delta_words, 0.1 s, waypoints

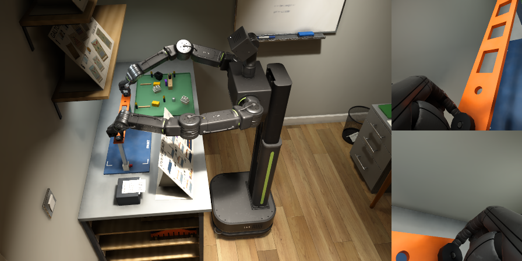R -425 1133 1497, 0 100 0, -86 0 51, 14, tips 11 20 104, 13 56 105, 6 37 54, -8 34 49, -18 33 44. L -406 1132 1137, 1 100 -1, 82 -1 -57, 14, tips 15 -21 104, 12 -58 105, 5 -37 54, -8 -34 49, -18 -34 44. Base. Camera 1386, -1 69 72, 100 2 0

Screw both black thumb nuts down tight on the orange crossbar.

R right 1 near 1 cw 10 close 2t499500500i499500500m500500501r500500501l501500501 L right 1 near 1 cw 9 close 2t499500500i501501500m500500501r500500501l500501501 B500500500
